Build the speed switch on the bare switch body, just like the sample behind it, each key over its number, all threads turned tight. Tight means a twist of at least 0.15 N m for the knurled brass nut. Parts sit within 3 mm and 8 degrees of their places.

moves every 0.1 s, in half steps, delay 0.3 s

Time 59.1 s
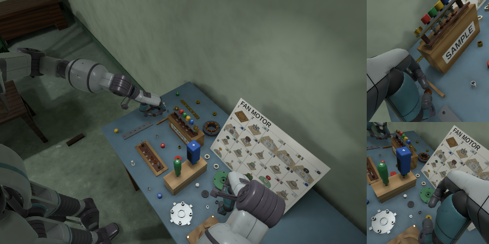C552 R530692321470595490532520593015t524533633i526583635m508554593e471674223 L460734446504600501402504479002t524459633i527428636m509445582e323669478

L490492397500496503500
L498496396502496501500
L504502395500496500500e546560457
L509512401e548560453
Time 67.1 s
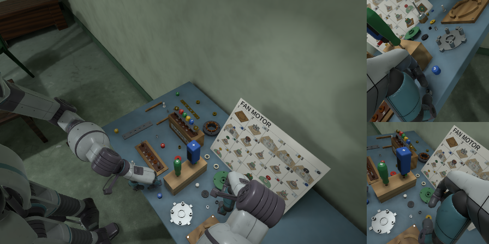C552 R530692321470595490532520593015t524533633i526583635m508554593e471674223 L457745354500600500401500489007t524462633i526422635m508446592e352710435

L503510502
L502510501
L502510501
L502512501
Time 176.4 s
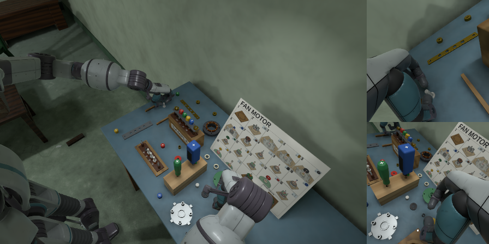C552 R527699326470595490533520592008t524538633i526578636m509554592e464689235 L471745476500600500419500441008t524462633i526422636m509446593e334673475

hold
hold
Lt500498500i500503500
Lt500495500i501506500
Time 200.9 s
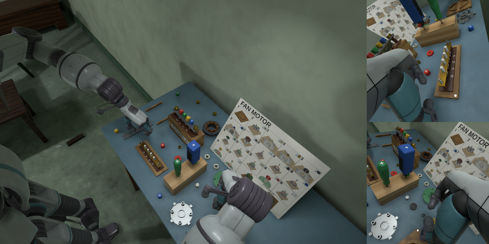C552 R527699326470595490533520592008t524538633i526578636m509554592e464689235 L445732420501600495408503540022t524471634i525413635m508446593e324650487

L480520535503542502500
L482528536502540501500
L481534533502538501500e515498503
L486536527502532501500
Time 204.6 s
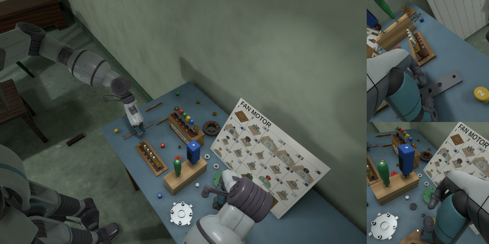C552 R527699326470595490533520592008t524538633i526578636m509554592e465689235 L437749434500600500444500583015t524467634i526418635m508446593e329647489

Lt501499498i501502498m501500497
Lm501500496
Lt501495499i501504499
L500494500t500495499i500505499m500500496
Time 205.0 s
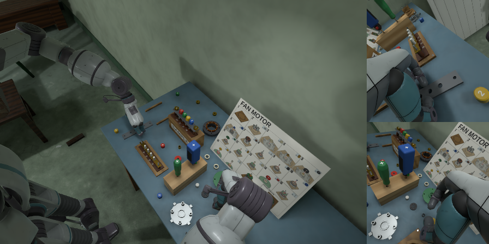C552 R527699326470595490533520592008t524538633i526578636m509554592e465689235 L437749434500600500444500583014t524467634i526420635m508446593e329647489

L500486500m500500496
L501476498500498500500t500494498i501506498m500500496
L502468497500496500500t500493497i501507497m500500496
L507456487500488500500
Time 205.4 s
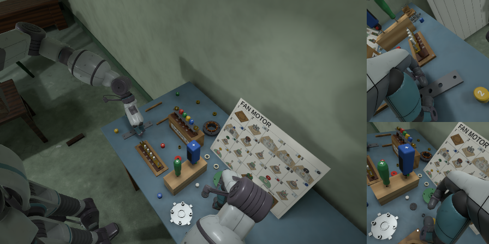C552 R527699326470595490533520592008t524538633i526578636m509554592e465689235 L437749434500600500444500583013t524467634i526420635m509446588e328646489

L511444481500478500500t500492497i501508497m500500496
L514444470500470500500
L516456467500464500500
L518470464500462500500t501492497m500499498
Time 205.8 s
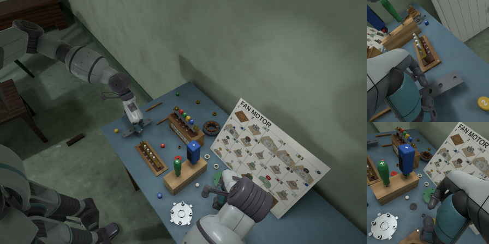C552 R527699326470595490533520592008t524538633i526578636m509554592e465689235 L438741433500600500439500579013t524466634i526420635m509446583e327644489

L518476464500460500500
L518478464500460497500
L518480464500462497500e505522493
L518484464501462498500e510528490
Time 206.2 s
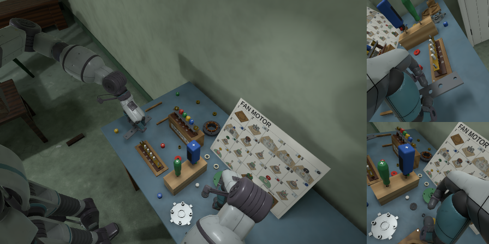C552 R527699326470595490533520592008t524538633i526578636m509554592e464689235 L441733426499600500421499562013t524466634i526420636m509445580e325642490

L518486464500460500500e514538488
L520488465501460498500e514546483
L518494464501460498500
L520492465501462498500
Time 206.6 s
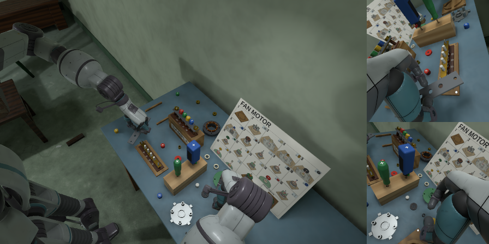C552 R527699326470595490533520592008t524538633i526578636m509554592e464689235 L445729419499600500408499538014t524466634i526420636m509445579e326647488

L518496464500462500500
L518500464500460500500
L518500464503460500500
L518502464503460500500
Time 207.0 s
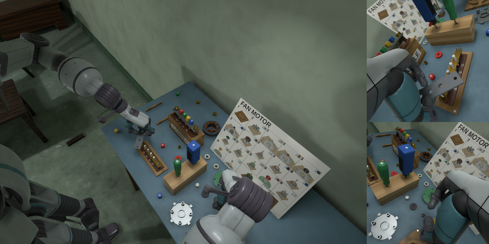C552 R527699326470595490533520592008t524538633i526578636m509554592e465689235 L449727412500600500401500512014t524466634i526420636m509445579e330656485

L518502464503462500500e550560462
L517506463502462501500e552560458
L518506464502460501500e554560455
L517514463502460501500
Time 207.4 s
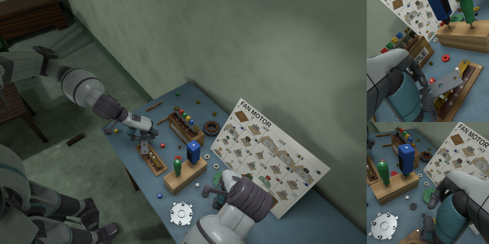C552 R527699326470595490533520592008t524538633i526578636m509554592e465689235 L453727405500600499401500483014t524466634i526420636m509445579e337669478

L518516464502462501500
L516518467502464501500
L513516472502468501500
L507512480502480501500
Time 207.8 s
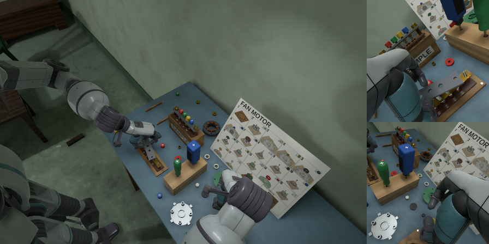C552 R527699326470595490533520592008t524538633i526578636m509554592e464689235 L457729398500600499410500457014t524466634i526420636m509445579e347680470

L503508490503492502500
hold
hold
hold
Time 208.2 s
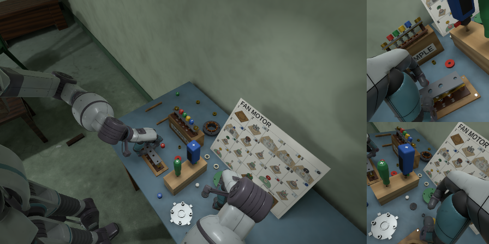C552 R527699326470595490533520592008t524538633i526578636m509554592e464689235 L459731393500600499419500441014t524466634i526420636m509445579e354690460

L500502500498498499500
L500504500497498498500
L497504500495498497500
L497504500497498498500
L497502500498498499500
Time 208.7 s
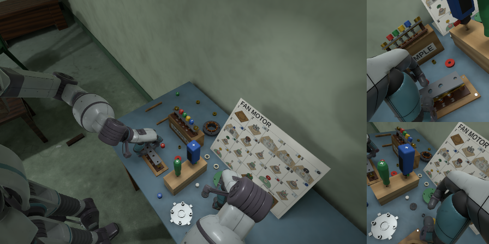C552 R527699326470595490533520592008t524538633i526578636m509554592e464689235 L459731393500600500419500441014t524466634i526420636m509445579e355691459

hold
hold
hold
L500500500498500499500
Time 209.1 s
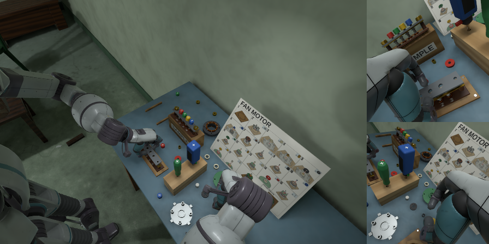C552 R527699326470595490533520592008t524538633i526578636m509554592e464689235 L459732393501600497420500440014t524466634i526420636m509445579e353691459

L500502500
L500506500
L500508500e503498502
L500508500
L502506501
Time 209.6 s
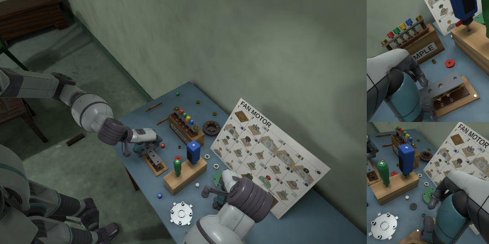C552 R527699326470595490533520592008t524538633i526578636m509554592e464689235 L459732393502600497420500440014t524466634i526420636m509445579e353691459

L502506501
L500506500
L500508500
L500508500
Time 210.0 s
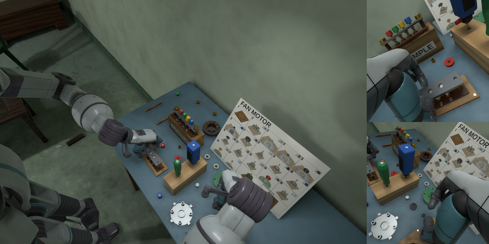C552 R527699326470595490533520592008t524538633i526578636m509554592e465689235 L459734393502600497420500440014t524466634i526420636m509445579e353691459

L500506500
L500504500
L500502500
hold
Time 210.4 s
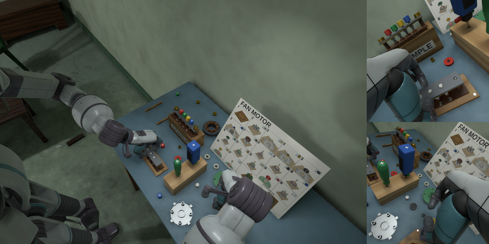C552 R527699326470595490533520592008t524538633i526578636m509554592e465689235 L459735393502600497420500440014t524466634i526420636m509445579e352692459

hold
hold
L500500500
L500502500
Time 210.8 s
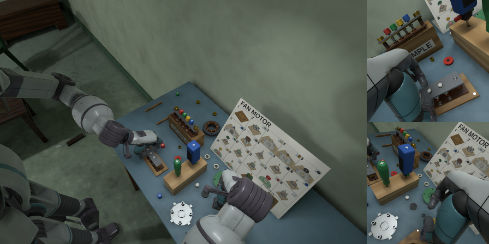C552 R527699326470595490533520592008t524538633i526578636m509554592e465689235 L459736393502600497420500440014t524466634i526420636m509445579e352692459

L500504500
L500506500
L500508500
L500510500
L500510500
L500510500
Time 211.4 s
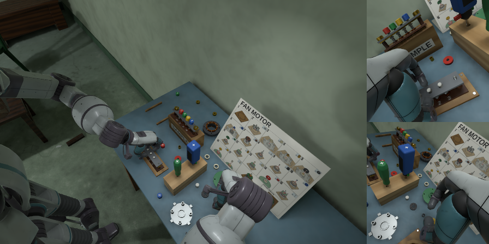C552 R527699326470595490533520592008t524538633i526578636m509554592e465689235 L459737393502600497420500440014t524466634i526420636m509445579e352692459

L500510500
L500500500
hold
hold
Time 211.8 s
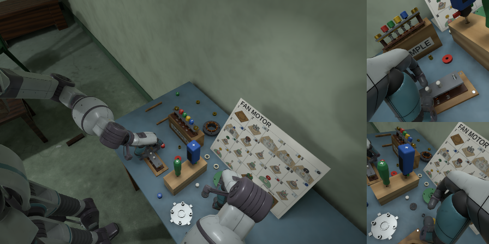C552 R527699326470595490533520592008t524538633i526578636m509554592e465689235 L459738393502600497420500440014t524466634i526420636m509445579e351693458

hold
hold
hold
Lm500499499
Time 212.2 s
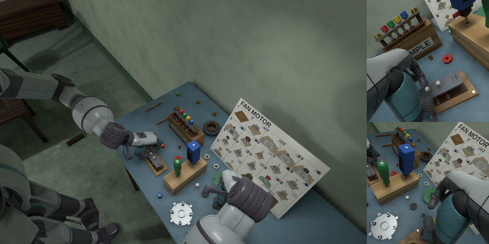C552 R527699326470595490533520592008t524538633i526578636m509554592e465689235 L459738393502600497420500440014t524466634i526420636m509445579e351693458

Lt501496499i501504499
Lt500501500i500500501m500501500
Li500499500m500501501
Lt500501500
Lt500502500i500498499
Lt500503500i499495500m500500503
Li499495500m500500507
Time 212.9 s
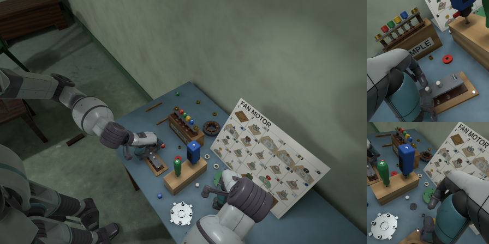C552 R527699326470595490533520592008t524538633i526578636m509554592e465689235 L459738393502600497420500440015t524467634i526420636m509445579e351693458

Lt500500499m500501509
Lm500501509
Lm500500506
L499496502m500499504
L499490504
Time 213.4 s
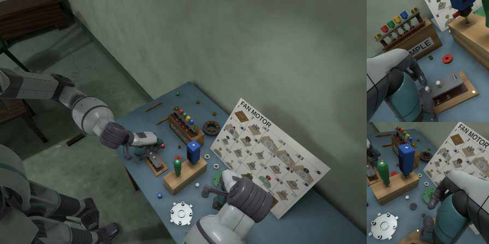C552 R527699326470595490533520592008t524538633i526578636m509554592e465689235 L459738393502600497420500440019t524470634i525415636m509446586e351693458

L499480512
L499472519
L499466536
L498460558
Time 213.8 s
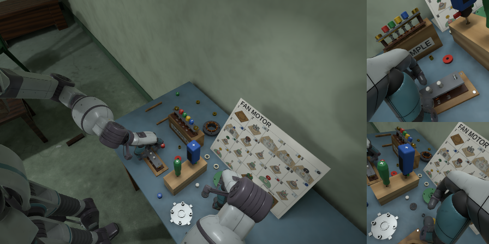C552 R527699326470595490533520592008t524538633i526578636m509554592e465689235 L459738393502600497420500440019t524469633i525414636m509445592e351692458

L498464582e471450548
L496472598502500501500e460442553
L501482609e456442552
L504488611e453444545
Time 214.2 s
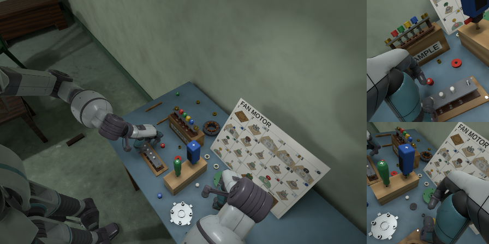C552 R527699325470595490533520592008t524538633i526578636m509554592e465689235 L459731400502600497420500440019t524469633i525414636m509445592e349688463

L510494610e459450540
L517496610e467452533
L525504606500500500500
L535506606
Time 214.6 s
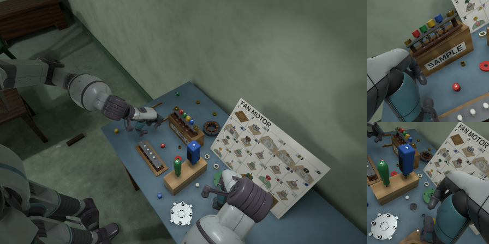C552 R527699326470595490533520592008t524538633i526578636m509554592e464689235 L459727421501600498420500440019t524469633i525414636m509445592e341677473

L546510601503500500500
L556512594
L567512585e540492506
L576512579501502498500e552494503
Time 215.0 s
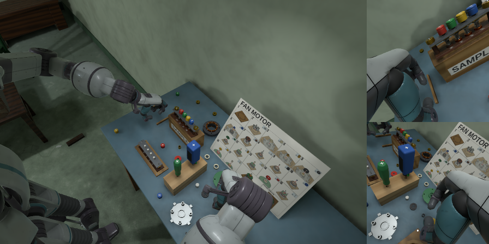C552 R527699326470595490533520592008t524538633i526578636m509554592e465689235 L464727443501600498420499440019t524469633i525414636m509445592e336669478

L585514570e564500497
L591512562503500500500
L595514556503500500500
L598518548
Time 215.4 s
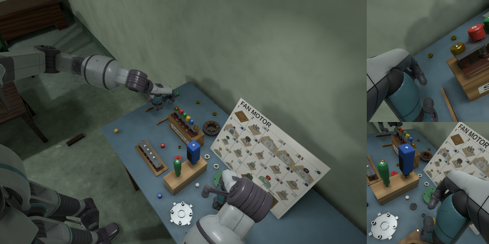C552 R527699326470595490533520592008t524538633i526578636m509554592e465689235 L479730463500600498420499440019t524469633i525414636m509445592e347667479

L599520544e591506476
L600524539503500500500e593502473
L587534533e585506470
L570546523e569512468
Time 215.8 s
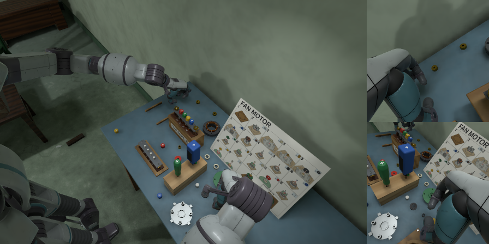C552 R527699326470595490532520592008t524538633i526578636m509554592e465689235 L498733474500600499420499441019t524469633i525414636m509445592e364669475

L546546515
L529536508
L513522502
L504512498
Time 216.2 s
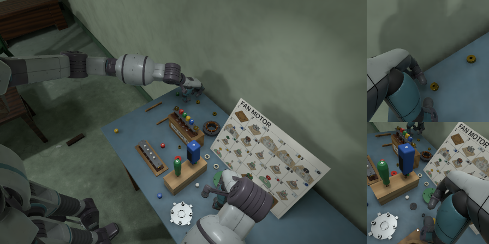C552 R527700326470595490532520592008t524538633i526578636m509554592e465689235 L513739480499600499420499441019t524469633i525414636m509445592e377669471

hold
hold
hold
L500502500t500498500i500502499
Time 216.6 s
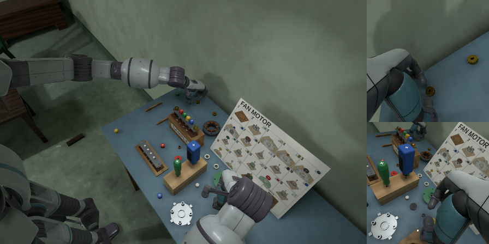C552 R527699326470595490533520592008t524538633i526578636m509554592e465689235 L517744481500600500420500441019t524469633i525414636m509445592e381671468

L503504502
L505508503t500496499i501504498m500500498
L508508503t500501500i500501500m500500501
L508510503t500499500i500502500m500500499
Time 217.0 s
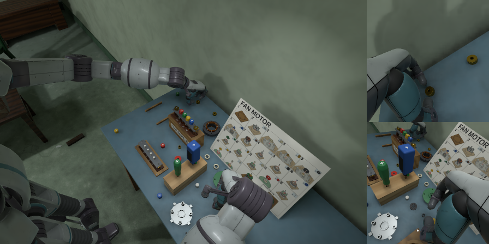C552 R527699326470595490533520592008t524538633i526578636m509554592e465689235 L517745481500600500420500441018t524468633i525415635m509445592e381671468

L507510505t500501501i500499501m500500501
L505510503t500499500i500501500
L503510502i500499500
L502512501
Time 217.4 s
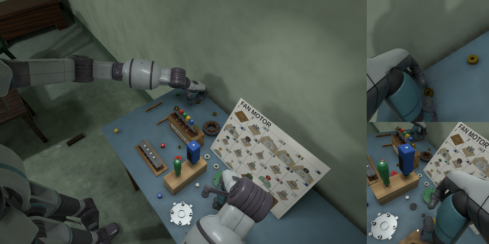C552 R527699326470595490533520592008t524538633i526578636m509554592e465689235 L518746482500600500420500441015t524467633i526418635m509445592e382671467

L502512501t500501500
L500512500
L500512500
L500512500
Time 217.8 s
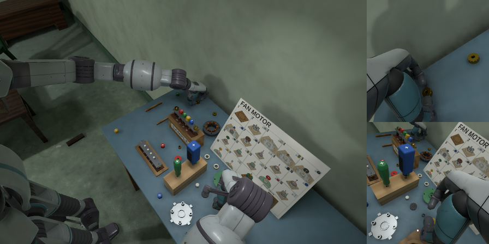C552 R527699326470595490533520592008t524538633i526578636m509554592e465689235 L519749482500600500420500440015t524466633i526417635m509445592e383672466

L500498500i500500501
L498498499
Li500500502
Li500500501
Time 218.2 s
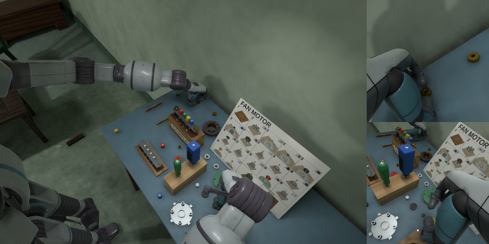C552 R527699325470595490533520592008t524538633i526578636m509554592e465689235 L519750482501600500420500441016t524467633i526417634m509445592e384673465

hold
hold
Lt500498500i500503500
Lt500495501i500505500
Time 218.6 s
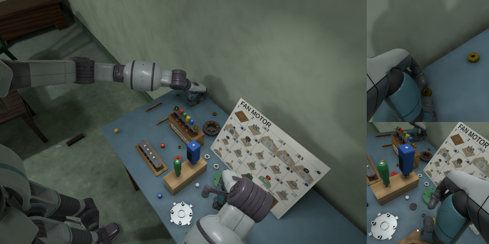C552 R527699326470595490533520592008t524538633i526578636m509554592e465689235 L519749482500600500420500441016t524467633i526417635m509445592e383673465

hold
Li501505500
Lt500498500i501505500
Li501505500
Lt500502499i500501500
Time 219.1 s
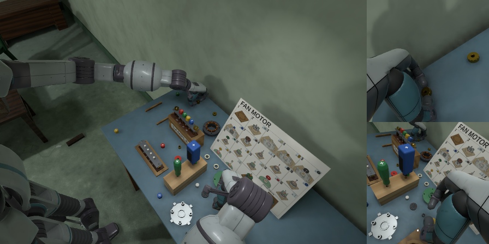C552 R527699326470595490533520592008t524538633i526578636m509554592e465689235 L519749482500600500420500441010t524464634i526421635m509445592e383673465

Lt500499498i500502499m500500499
Lt500496498i500503498m500501496
Lt501495498i501504498
L500498500t501494498i501506498m500500496
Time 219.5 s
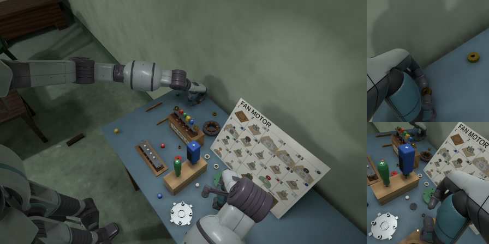C552 R527699326470595490533520592008t524538633i526578636m509554592e465689235 L519749482500600500420500441008t524464634i527425635m509445592e383673465

L500490500t501494498m500500496
L497478500m500500496
L494462498i501506498m500500496
L483452493m500500496
